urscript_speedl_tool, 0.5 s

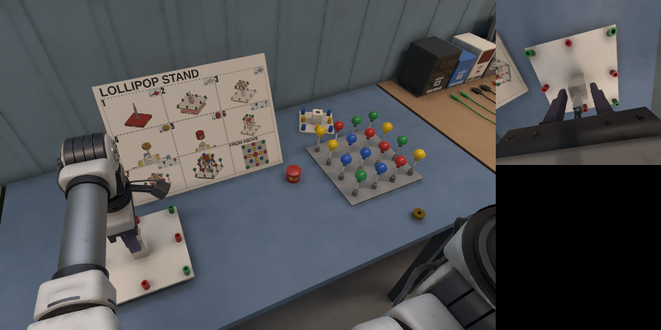R -240 543 331, 0 100 0, 35 0 -94, 44. Base. Camera 636, -1 72 70, 100 2 0

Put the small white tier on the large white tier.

speedl(in_tool([0.206, -0.031, -0.057, 0.00, 0.00, 0.09]), a=5)
rq_move(154)
set_base([0.000, 0.000, 0.000])
